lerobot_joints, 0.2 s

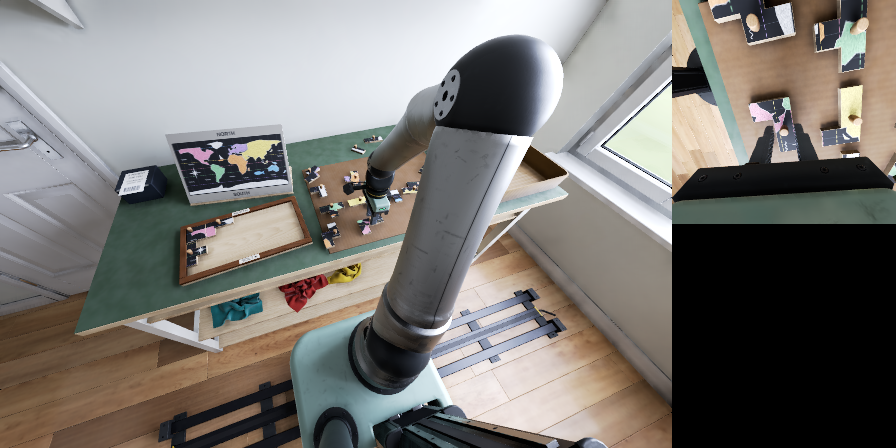R joints 36 19 20 126 -11 37 -94, 415 -126 36, 0 0 -100, 100 -7 0, 28. Torso joints 469. Base. Camera 3 128 631, 57 -18 -80, -30 -95 0
{"j1.pos": 36.5, "j2.pos": 19.2, "j3.pos": 20.4, "j4.pos": 125.9, "j5.pos": -11.3, "j6.pos": 36.8, "j7.pos": -93.9, "grip.pos": 26, "t1.pos": 468.8, "forward.pos": 0.0, "left.pos": 0.0, "turn_left.pos": 0.0}

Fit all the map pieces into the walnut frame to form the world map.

{"j1.pos": 36.4, "j2.pos": 19.2, "j3.pos": 20.5, "j4.pos": 125.9, "j5.pos": -11.3, "j6.pos": 36.8, "j7.pos": -94.1, "grip.pos": 0, "t1.pos": 468.8, "forward.pos": 0.0, "left.pos": 0.0, "turn_left.pos": 0.0}
